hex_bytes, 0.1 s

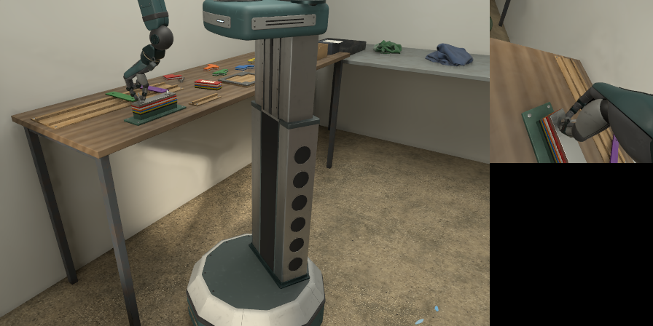R -379 387 1306, 2 99 15, -98 -1 21, 5, tips 16 32 124, 16 59 125, 7 45 65. Base. Camera 1325, 0 45 89, 100 1 0

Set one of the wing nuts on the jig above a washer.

800800800800800800EE47FF7E480180081F801800800800800800800
